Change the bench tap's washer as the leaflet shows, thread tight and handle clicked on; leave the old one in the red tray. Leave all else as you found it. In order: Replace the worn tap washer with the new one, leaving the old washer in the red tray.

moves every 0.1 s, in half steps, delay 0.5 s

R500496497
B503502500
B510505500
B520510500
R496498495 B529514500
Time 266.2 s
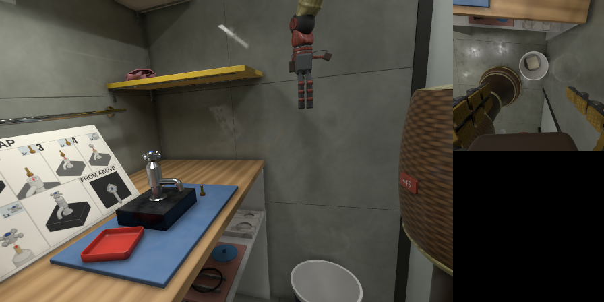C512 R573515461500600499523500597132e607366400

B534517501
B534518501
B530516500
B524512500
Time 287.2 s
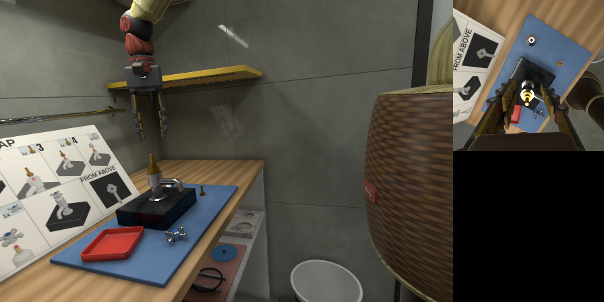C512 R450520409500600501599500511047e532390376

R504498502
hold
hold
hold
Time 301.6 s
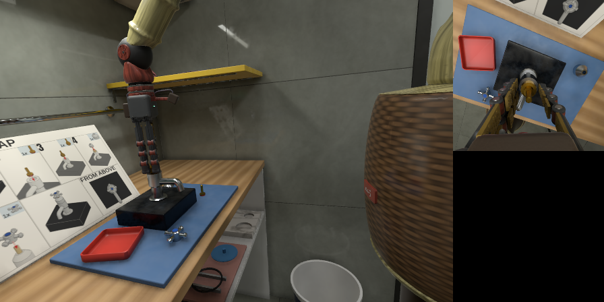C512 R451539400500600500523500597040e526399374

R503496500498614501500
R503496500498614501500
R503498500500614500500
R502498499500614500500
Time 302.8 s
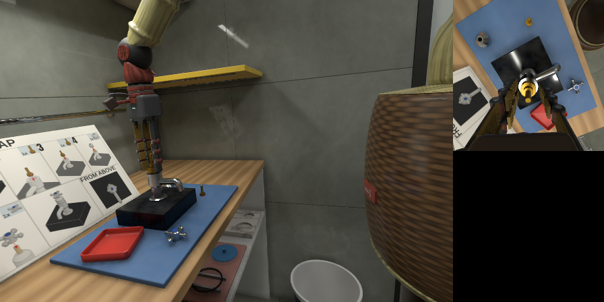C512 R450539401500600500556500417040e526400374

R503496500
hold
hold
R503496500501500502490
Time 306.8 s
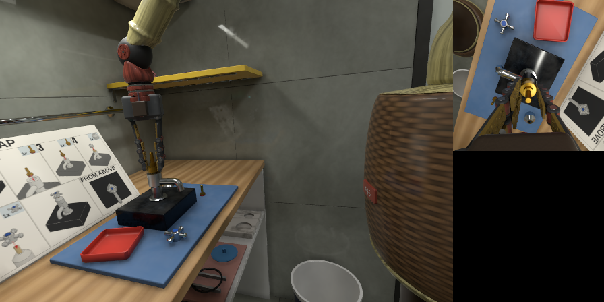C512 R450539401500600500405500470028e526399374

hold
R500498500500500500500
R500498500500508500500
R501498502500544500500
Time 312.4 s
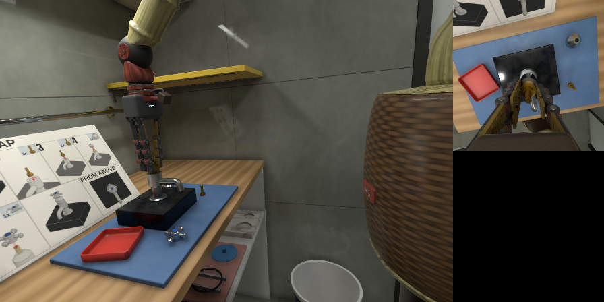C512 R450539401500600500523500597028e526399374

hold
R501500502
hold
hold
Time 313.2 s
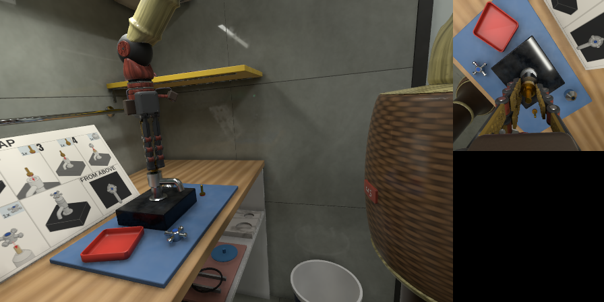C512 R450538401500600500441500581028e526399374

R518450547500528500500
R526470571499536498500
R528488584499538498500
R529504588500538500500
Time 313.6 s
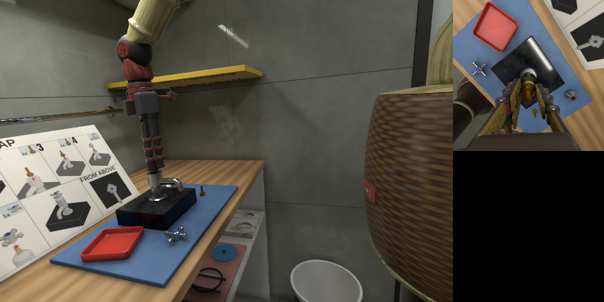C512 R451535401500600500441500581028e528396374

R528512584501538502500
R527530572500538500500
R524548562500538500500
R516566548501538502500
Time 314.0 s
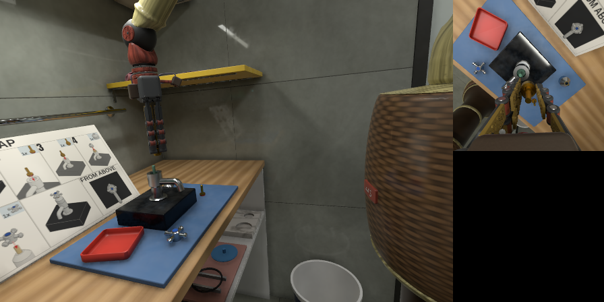C512 R454527411500600500459500591028e532394379

R514578535503538500500
R508582521503538500500
R507584512501536502500
R504584505501536502500
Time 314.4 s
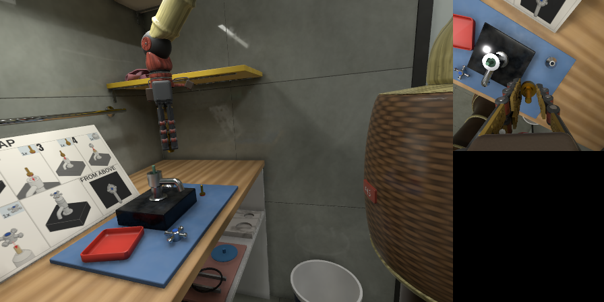C512 R459532427500600499485501599028e532399389

R504580499501534502500
R502566496501524502500
R500548497501512502500
R500528497
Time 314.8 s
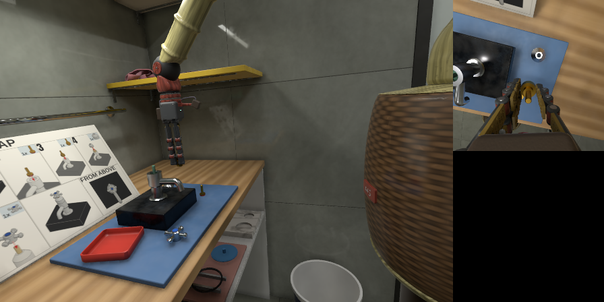C512 R461551435500600500515500599028e529410394

R502518496500502500519
hold
hold
R500498497
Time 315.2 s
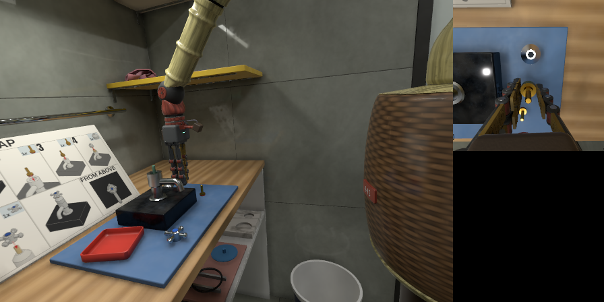C512 R461566435500600500532500595028e526421397

Re488504504
hold
hold
hold
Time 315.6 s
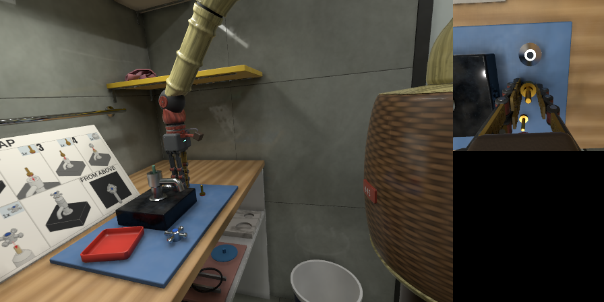C512 R462568435500600500533500594028e525423397

hold
hold
hold
hold
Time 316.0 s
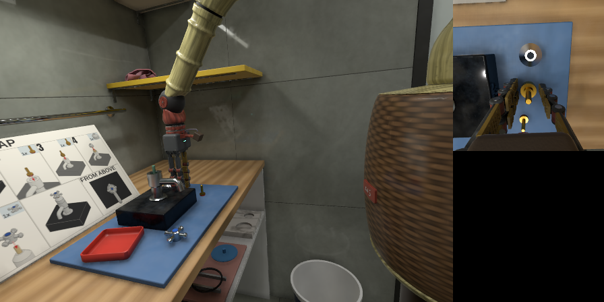C512 R461569435500600500533500594047e524423397

hold
R502494496
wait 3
R502474499
R500446497501500502478
R500412497
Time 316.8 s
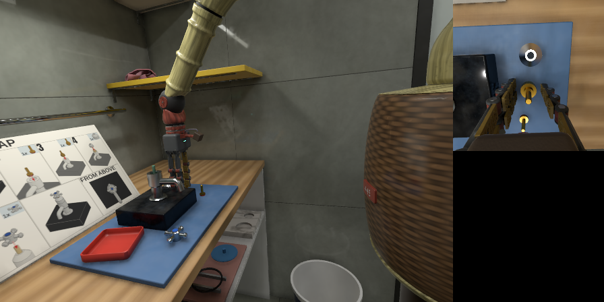C512 R461569435500600500533500594047e524423397

R503394490
R498382484
R492380473
R485390454
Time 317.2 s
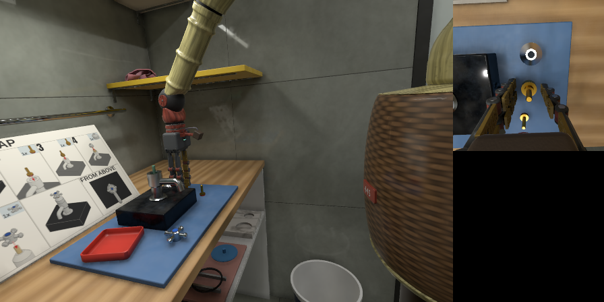C512 R461562435499600500533500594047e525419396

R478406434
R470436410
R463464395
R462490391
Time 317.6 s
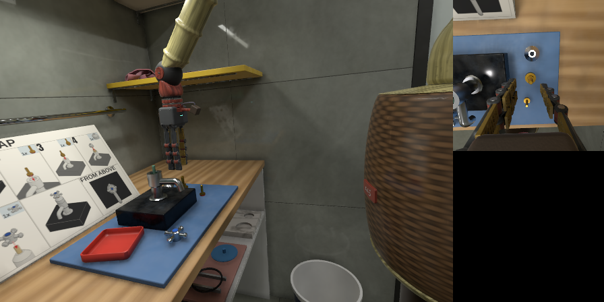C512 R460539431499600501533500594036e531403391

R467502402
R478516431
R489524463
R500518487
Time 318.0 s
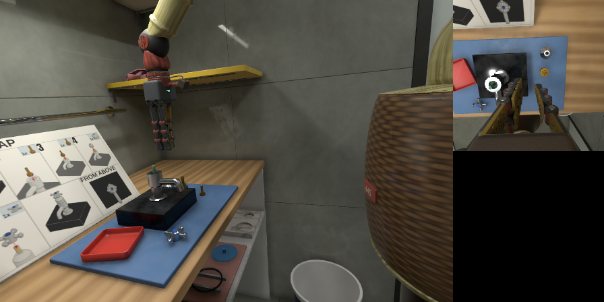C512 R455528416499600501533499594025e531394381

hold
hold
R503496500
R502498499
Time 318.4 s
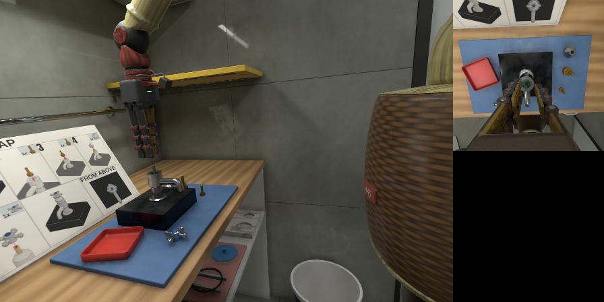C512 R449531401500600501533499594025e527395373

hold
hold
R501498502
hold
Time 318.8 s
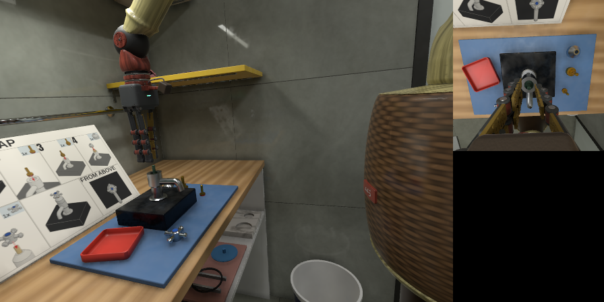C512 R449532401500600501533500594025e527396373

hold
hold
R506514501
R506528501499500498481
R506536501
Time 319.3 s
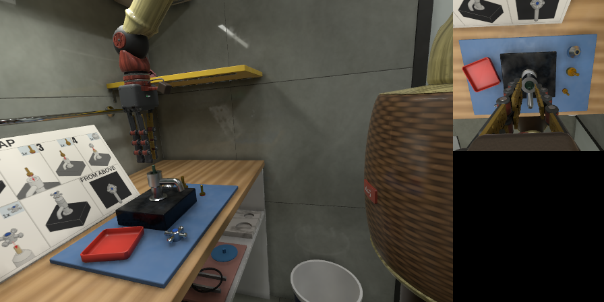C512 R449533401500600500533500594025e527396374

R500524500
R504514499
hold
hold
hold
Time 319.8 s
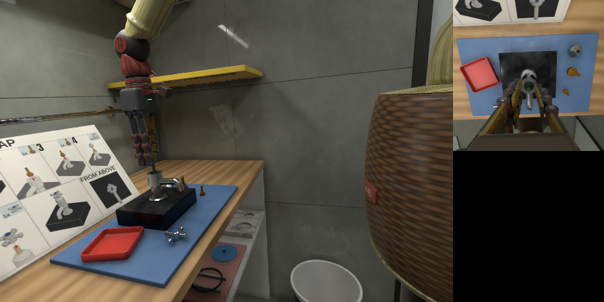C512 R449537401501600500533500594025e525400374

hold
hold
hold
hold
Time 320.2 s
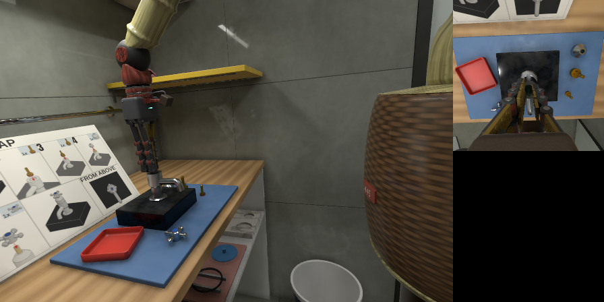C512 R449540401500600500533500594007e525400375

R503494500
hold
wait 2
R503476500
R502456496
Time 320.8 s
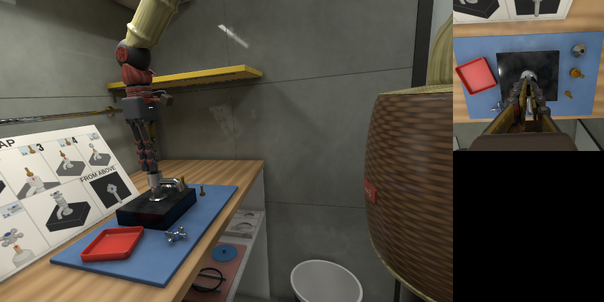C512 R449540401501600500533500594007e525400375

R496446478
R489454453
R479470426
R473488408
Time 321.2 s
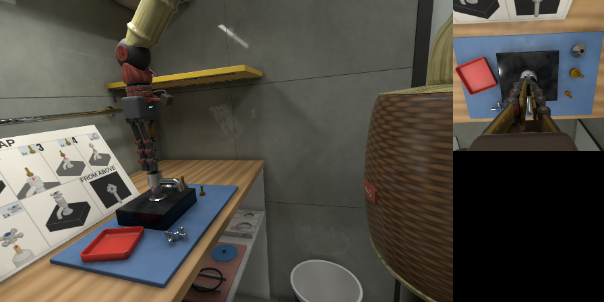C512 R449539401501600500533500594007e525400374

R471500399
R471504399
R475520406
R477542417
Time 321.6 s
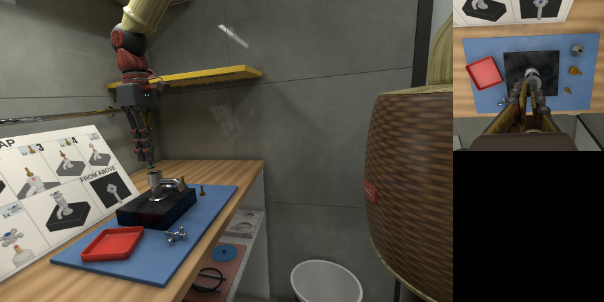C512 R448530395500600500533500594007e527395369

R485570436
R487584457
R495588476
R499578488
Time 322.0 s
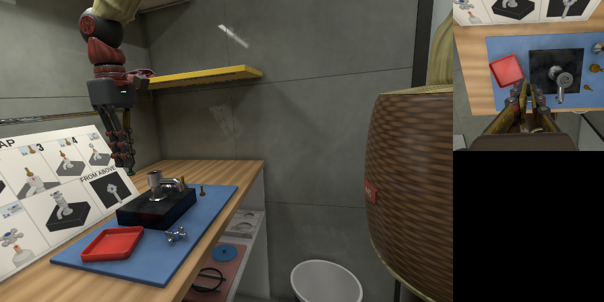C512 R441531375501600501533499594007e523397359

R502560496
R503538500
R504516502
R504504502
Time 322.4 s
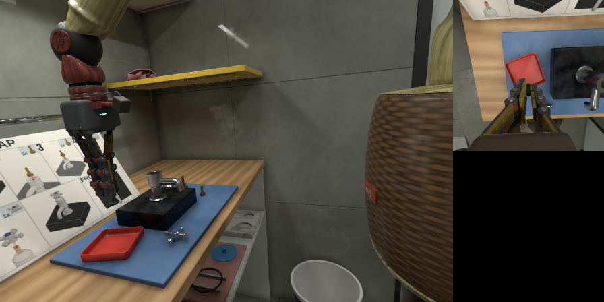C512 R437546362501600501533499594007e516408354

hold
hold
hold
hold
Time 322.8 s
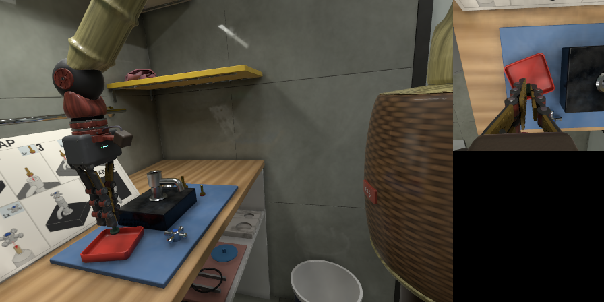C512 R437557361501600500533499594007e513414354

R502496503
hold
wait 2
R503514500
R503532500
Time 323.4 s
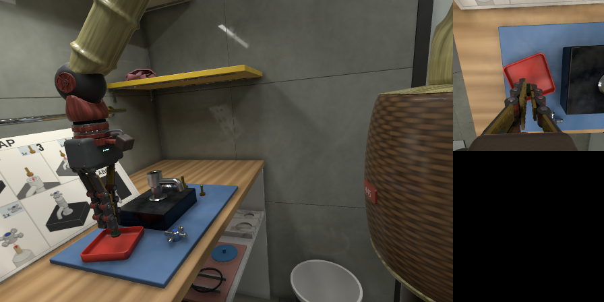C512 R437558361501600500533500594007e513415354

R503536500
R500522503500500503518
R503508500
R506500501
hold
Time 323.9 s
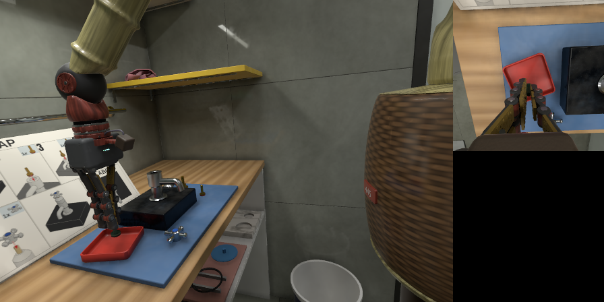C512 R437560361501600500533500594007e512417354

hold
hold
hold
hold
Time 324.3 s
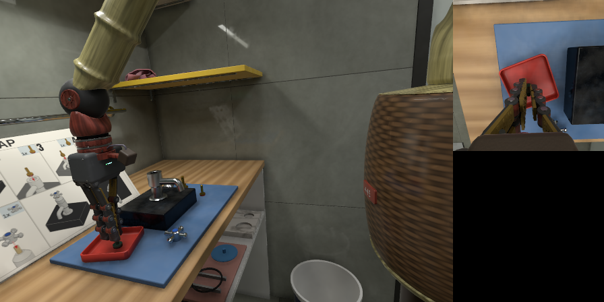C512 R437565361500600500533500594007e511419354

hold
hold
R504474502
R504450502
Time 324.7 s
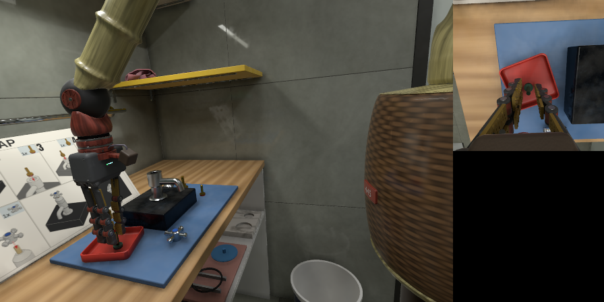C512 R437565361500600500533500594025e511419354

R504418505
R510404510
R519396528
R531404547
R544430572
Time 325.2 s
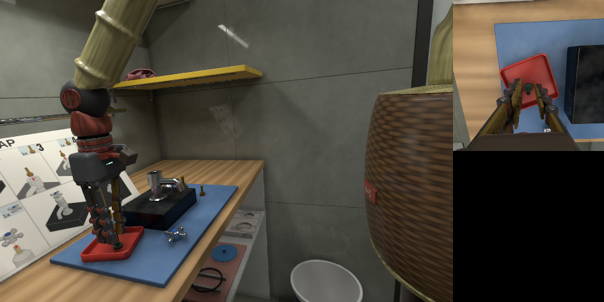C512 R437562361500600500533500594025e513416354

R555456589
R562482599500500497500
R560492600
R563498600
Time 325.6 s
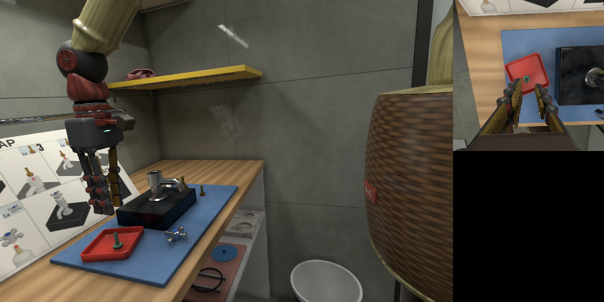C512 R440542366499600500533500594025e520401356

R562496599
R565496599
R565496599
R562502599
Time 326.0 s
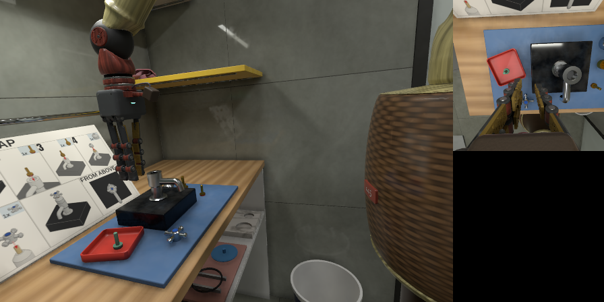C512 R452536385500600500533500594025e527395366

R559512595
R555536586
R547560572
R533580548
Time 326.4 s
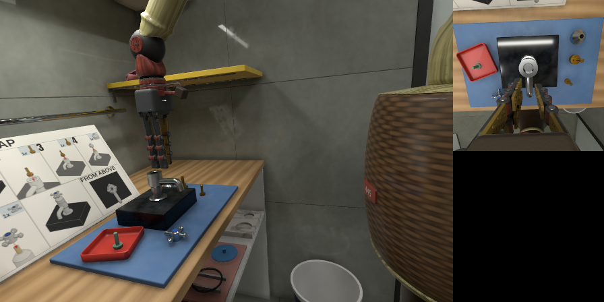C512 R464536405500600499533501594025e534392377

R516582528
R507568510
R504548502
R503522498
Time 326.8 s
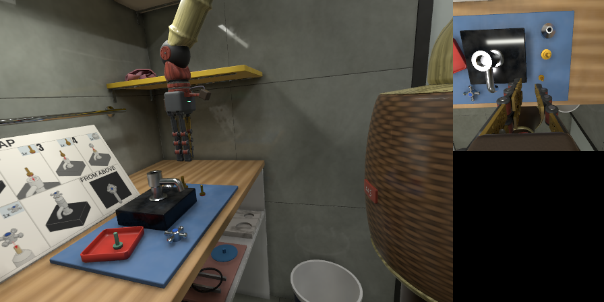C512 R474541421500600499533501594025e537396388

hold
hold
hold
hold
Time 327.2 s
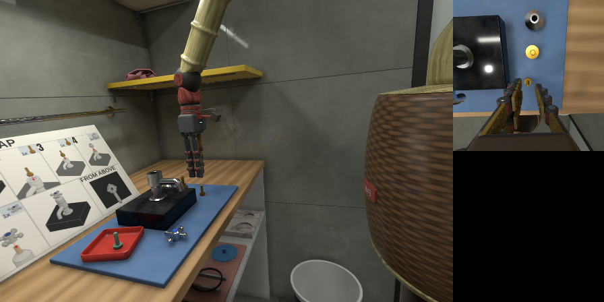C512 R477558427500600499533500594025e533405393

R499498496
R500496493
hold
R502496496
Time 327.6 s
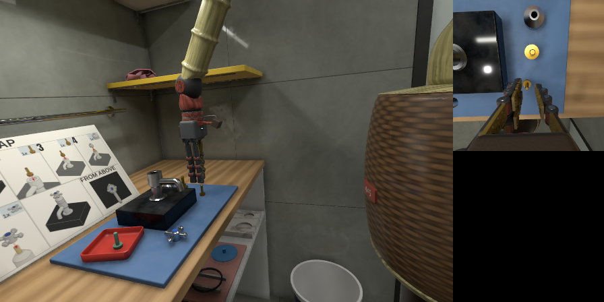C512 R477559427500600500533500594025e533406393

hold
hold
R500512497
R500528497500500500482
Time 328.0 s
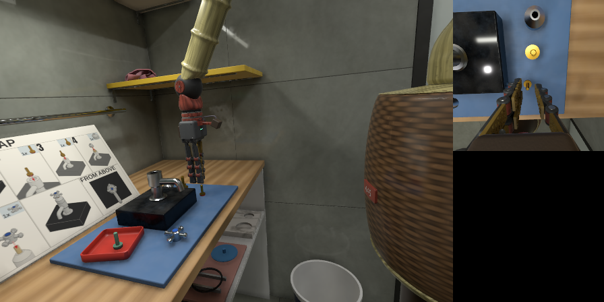C512 R477559426500600500533500594025e533406393

R502534496
R499524498
R502512499
hold
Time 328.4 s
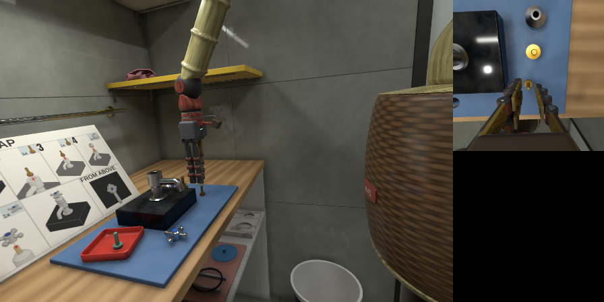C512 R477560426500600500533500594025e532407393

hold
hold
hold
R500498497
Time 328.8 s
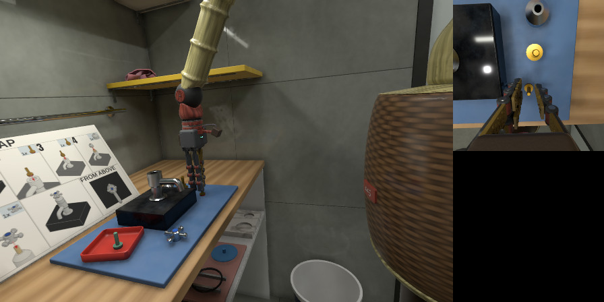C512 R477566426500600500533500594024e530411394

hold
R500498497500500500497
hold
hold
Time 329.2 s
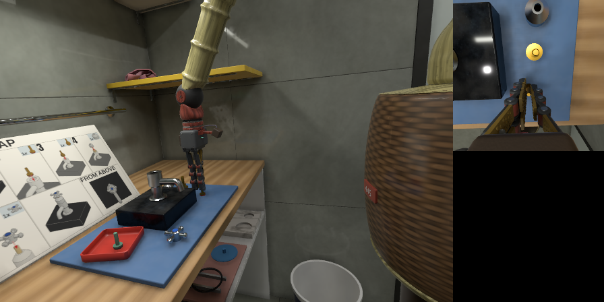C512 R477566426500600500533500594007e531411394

R502474499
R500448497
R500414497
R500398493
R489384486
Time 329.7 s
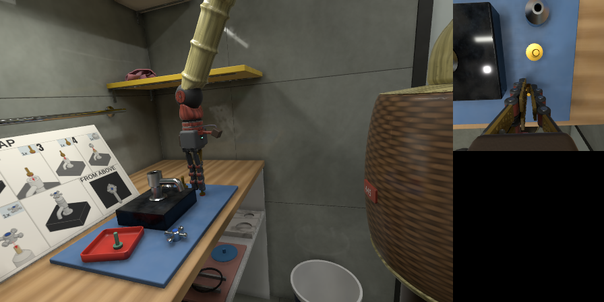C512 R477566426500600500533500594007e530412394

R476386475500500500500
R457400457
R438420441
R423454428
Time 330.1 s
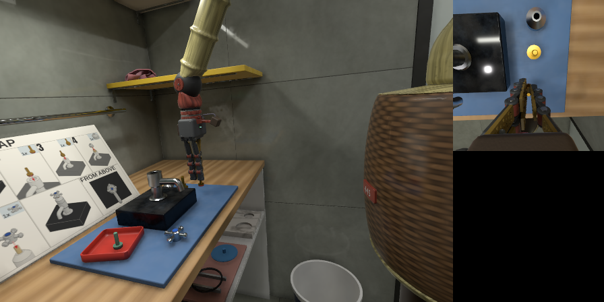C512 R476549426500600500533500594006e535401391

R415478421
R422500423
R433506435
R459516459
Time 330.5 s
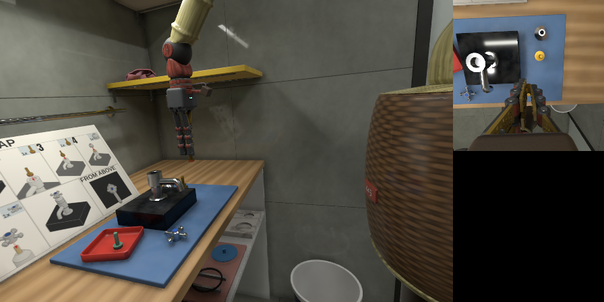C512 R466531417500600500533500594006e537390383

R482520479
R495514494
hold
hold
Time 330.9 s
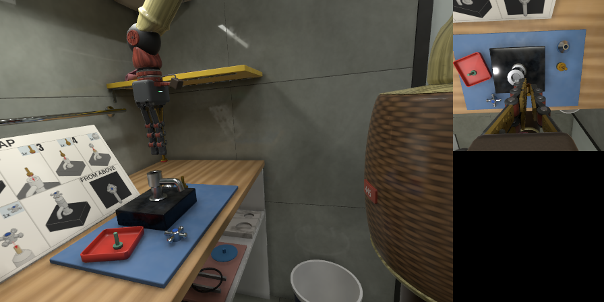C512 R452531404501600501533499594006e529394375

hold
hold
hold
R504498502
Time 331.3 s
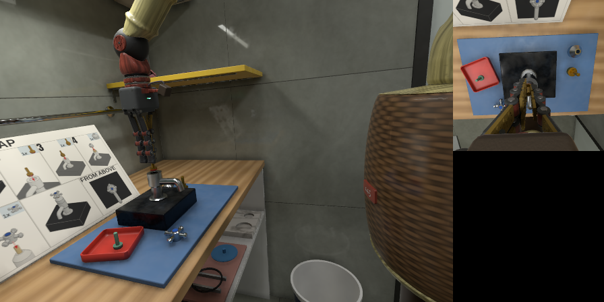C512 R449534401500600500533500594006e527397374

R505496504
Re485506506
R503496500
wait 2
R502498499
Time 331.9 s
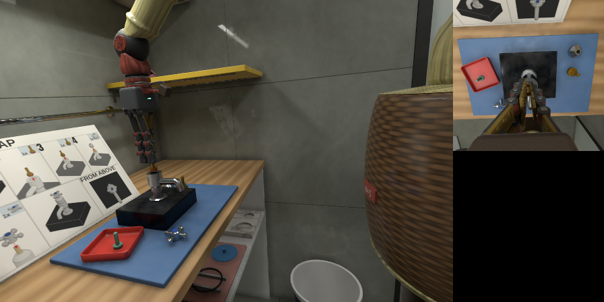C512 R449534401500600500533500594006e527397374

R502502499
R503506500
R501508502
R503508500
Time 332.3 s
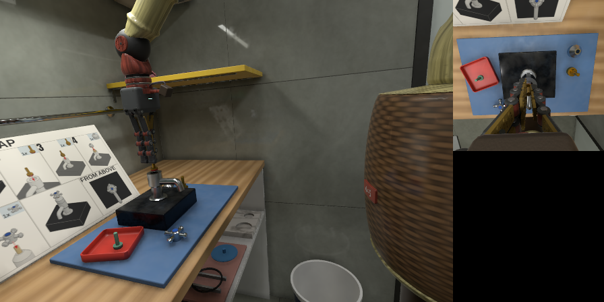C512 R449534401500600500533500594006e527397374

R503508500
R503510500
R503510500
R502510499
